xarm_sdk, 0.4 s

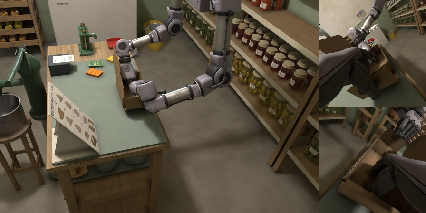R 333 -47 829, -3 -1 -100, -1 100 -1, 24, tips 15 29 124, 22 69 125, 5 67 124, -11 41 61, -27 39 55. L 328 142 904, 0 -27 -96, -1 96 -27, 34, tips 15 -13 111, 24 -80 112, 5 -44 74, -11 -40 66, -27 -38 60. Base. Camera 589 1114 1726, -26 -71 -66, -95 30 6
right.set_servo_cartesian([332.6, -47.4, 828.7, -179.6, -1.6, -179.4])
right.set_gripper_position(210)
right.move_thumb(15.1, 29.1, 123.6)
right.move_index(22.4, 68.6, 124.8)
right.move_middle(5.0, 67.0, 124.3)
right.move_ring(-11.5, 41.0, 60.9)
right.move_little(-27.3, 38.5, 55.0)
left.set_servo_cartesian([328.1, 142.0, 904.3, -164.4, 0.0, -179.2])
left.set_gripper_position(299)
left.move_thumb(15.3, -13.0, 111.2)
left.move_index(23.8, -79.6, 111.8)
left.move_middle(5.0, -43.8, 74.2)
left.move_ring(-11.3, -40.1, 66.0)
left.move_little(-27.0, -37.5, 59.8)
base.move(0.0, 0.0, 0.0)

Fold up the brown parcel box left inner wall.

right.set_servo_cartesian([329.0, -51.8, 817.7, -178.6, -1.7, -179.4])
right.set_gripper_position(274)
right.move_thumb(15.1, 24.1, 124.6)
right.move_index(22.4, 70.4, 125.8)
right.move_middle(5.0, 69.5, 125.2)
right.move_ring(-11.5, 40.8, 63.5)
right.move_little(-27.3, 38.3, 57.4)
left.set_servo_cartesian([327.0, 140.1, 904.3, -164.4, 0.0, -179.2])
left.set_gripper_position(291)
left.move_thumb(15.4, -13.4, 110.7)
left.move_index(24.3, -79.8, 111.9)
left.move_middle(5.0, -43.8, 73.5)
left.move_ring(-11.3, -40.1, 66.1)
left.move_little(-27.0, -37.5, 59.9)
base.move(-0.1, 0.0, 0.0)
